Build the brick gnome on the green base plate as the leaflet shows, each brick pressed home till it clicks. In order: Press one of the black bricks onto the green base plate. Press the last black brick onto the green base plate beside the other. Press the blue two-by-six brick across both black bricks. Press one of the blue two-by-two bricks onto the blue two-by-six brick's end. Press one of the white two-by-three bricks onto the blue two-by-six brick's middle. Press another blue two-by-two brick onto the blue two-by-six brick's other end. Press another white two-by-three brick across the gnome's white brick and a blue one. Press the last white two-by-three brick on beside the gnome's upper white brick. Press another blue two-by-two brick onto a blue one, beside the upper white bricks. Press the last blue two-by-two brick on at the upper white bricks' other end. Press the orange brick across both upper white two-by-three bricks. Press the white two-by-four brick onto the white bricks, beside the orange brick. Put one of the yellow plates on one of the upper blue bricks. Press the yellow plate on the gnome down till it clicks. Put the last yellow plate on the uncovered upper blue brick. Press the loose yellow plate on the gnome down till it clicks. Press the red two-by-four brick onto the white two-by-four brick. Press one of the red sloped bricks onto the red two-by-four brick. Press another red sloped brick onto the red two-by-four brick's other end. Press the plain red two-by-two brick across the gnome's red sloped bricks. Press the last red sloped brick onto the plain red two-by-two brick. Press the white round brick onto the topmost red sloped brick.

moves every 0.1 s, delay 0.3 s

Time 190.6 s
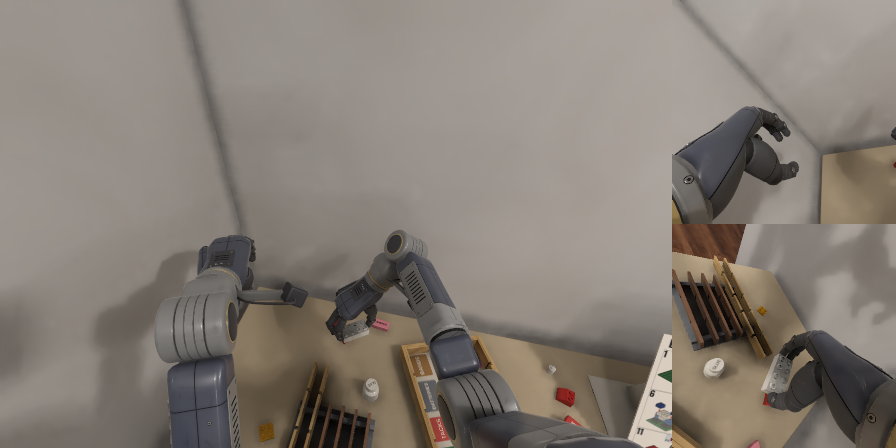C540 R512668356500600500407500464059t514509624i524582625m506583625r490543556l478541551e551621295 L462608347493590543515544411042t515482624i524425626m506425625r490460566l479461559e477629248

hold
hold
hold
B496496496
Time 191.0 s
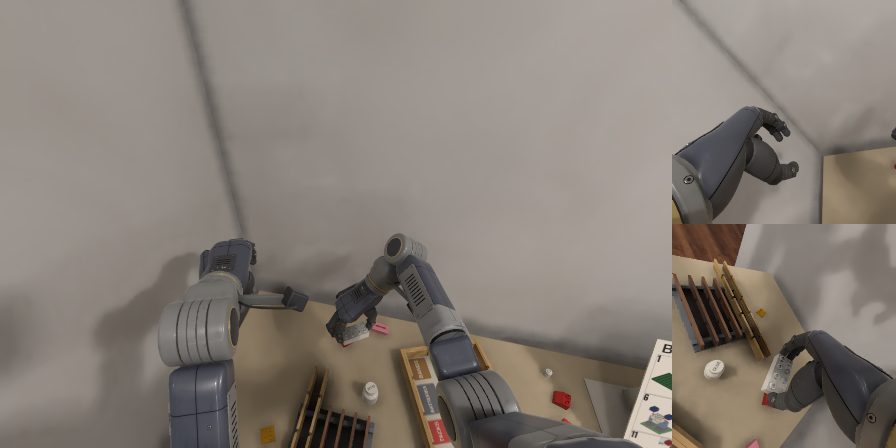C540 R512670356500600500407500464059t514509624i524582625m506583625r490543556l478541551e551621295 L462610347493590543515544411042t515482624i524425626m506425625r490460566l479461559e476630246

B489487488
B480476479
B472467471
B465461464
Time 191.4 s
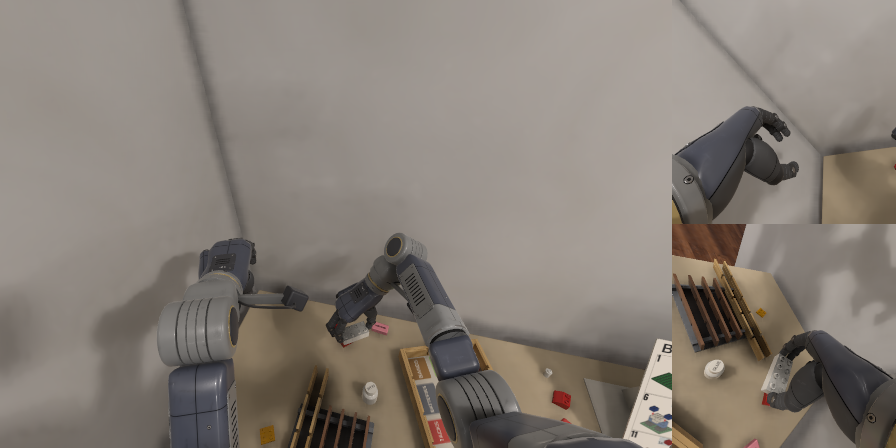C540 R512670356500600500407500464059t514509624i524582625m506583625r490543556l478541551e552621295 L462610347493590543515544411042t515482624i524425626m506425625r490460566l479461559e477630246

B460456459
B459455458
B460456459
B464460462
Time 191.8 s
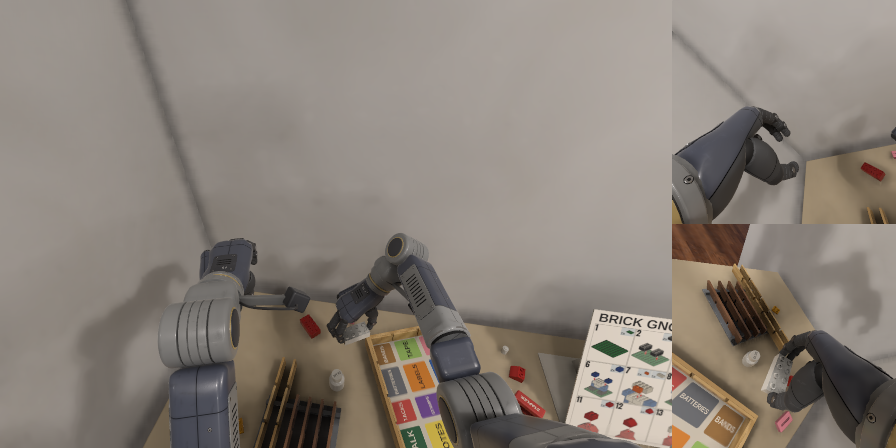C540 R513670355500600500407500464059t514509624i524582625m506583625r490543556l478541551e552621294 L463610346493590543515544411042t515482624i524425626m506425625r490460566l479461559e477630245

B469465467
B477474475
B485483484
B494492493
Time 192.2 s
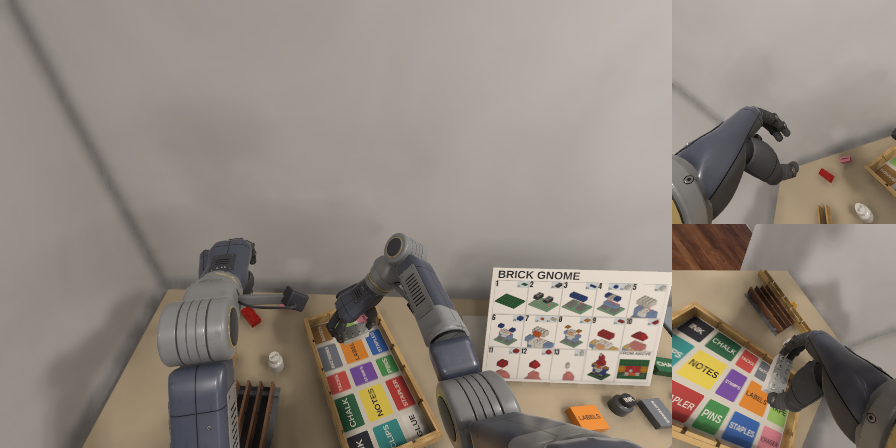C540 R511670356499600500407500464059t514509624i524582625m506583625r490543556l478541551e550621296 L462610347493590543515544411042t515482624i524425626m506425625r490460566l479461559e475630247

L495501501 B496492494
B493484487
B486471477
B480459468
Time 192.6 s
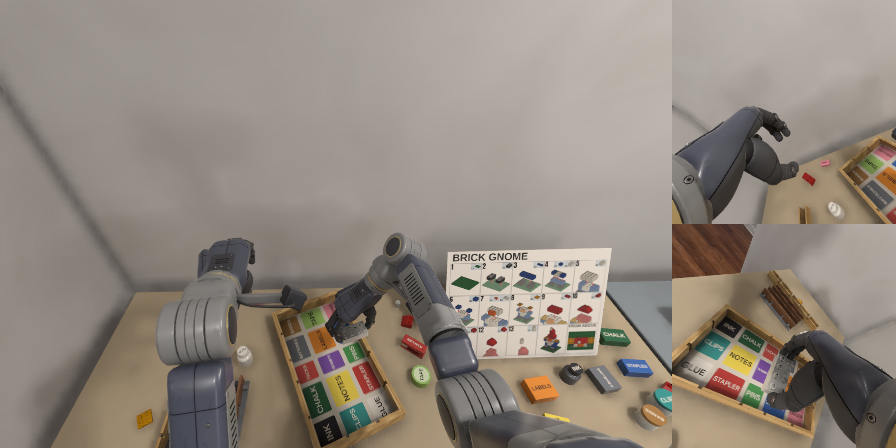C540 R510670357499600500407500464059t514509624i524582625m506583625r490543556l478541551e549621297 L461610348493590543515544411042t515482624i524425626m506425625r490460566l479461559e474630248

B475450462
B473446459
B472445458
B474448459
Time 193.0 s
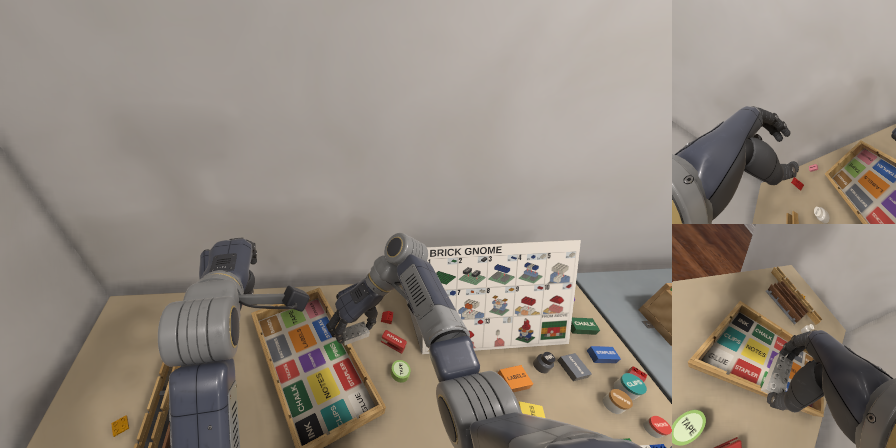C540 R514670355501600500407501464059t514509624i524582625m506583625r490543556l478541551e555621294 L464610346494590543515543411042t515482624i524425626m506425625r490460566l479461559e480630245

B476453462
B480461468
B485471477
B492482486
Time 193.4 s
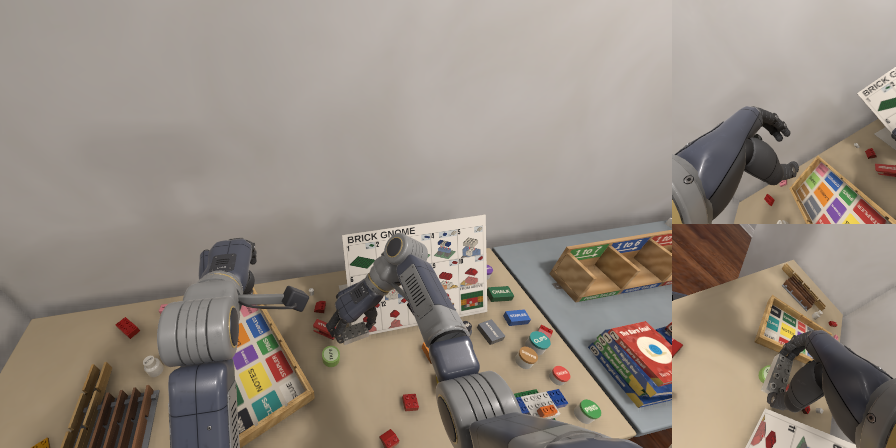C540 R511670356499600500407500464059t514509624i524582625m506583625r490543556l478541551e550621295 L462610347493590543515544411042t515482624i524425626m506425625r490460566l479461559e474630246

B497492494
B499491493
B497481486
B494467477
